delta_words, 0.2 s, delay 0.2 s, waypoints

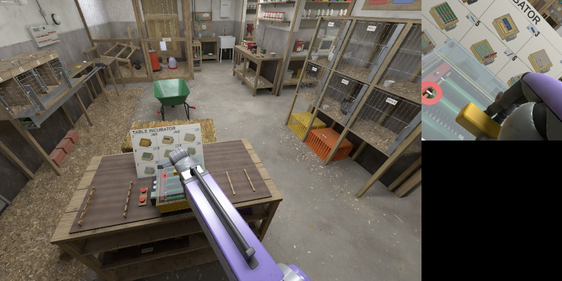R -153 665 590, 3 100 1, -19 0 98, 17, tips 16 31 122, 24 63 123, 6 63 122, -8 29 64, -17 31 57. Base. Camera 1696, 0 62 79, 100 0 0

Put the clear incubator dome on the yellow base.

R up 1 tipaway 0 open 3t500499500i500502500m500502500r500500499l501500501
